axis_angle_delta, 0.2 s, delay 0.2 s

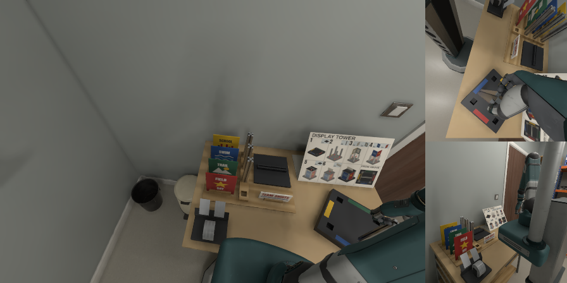R 353 -358 298, -21 -56 -80, 28 75 -60, 18, tips 14 35 124, 22 67 96, 5 70 102. Base. Head 18 50. Camera 14 196 937, 61 20 -77, 30 -95 0

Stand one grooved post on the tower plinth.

position: -0.9 -5.5 -1.8; rotation: -0.25 -0.08 -0.96 1.7; gripper: 0.4; thumb: 0.2 1.1 -0.3; index: 0.0 -0.2 -0.1; middle: 0.0 -0.3 -0.1
base: 0.0 0.0 0.0
